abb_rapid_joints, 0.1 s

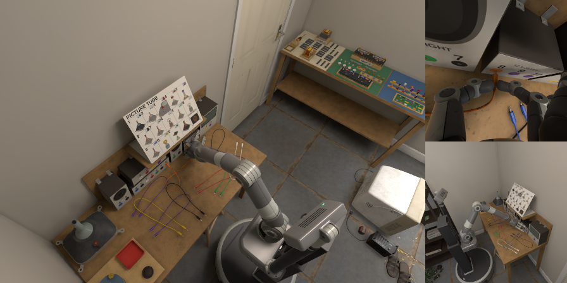R joints -11 31 -19 103 -51 8 124, 777 -119 46, 64 -28 -71, 1 -93 37, 4, tips 0 -16 158, 30 127 155, 0 11 161, -30 124 158. Torso joints 532. Camera 117 593 1460, 33 -49 -81, -77 -63 7
MoveAbsJ [-10.7,31.3,-19.1,103.4,-51.0,8.0,124.1], vmax, fine, tool0;
g_MoveTo 3.8;
Set_thumb [0.0,-16.4,157.8];
Set_index [30.3,126.5,155.2];
Set_middle [0.0,10.7,161.1];
Set_ring [-30.3,123.6,158.0];
Set_torso [532.5];

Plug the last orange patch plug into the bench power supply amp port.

MoveAbsJ [-10.1,31.6,-18.4,102.8,-50.8,8.1,123.7], vmax, fine, tool0;
g_MoveTo 0.0;
Set_thumb [0.0,5.3,143.0];
Set_index [30.3,125.8,155.2];
Set_middle [0.0,-23.9,132.3];
Set_ring [-30.3,126.7,154.7];
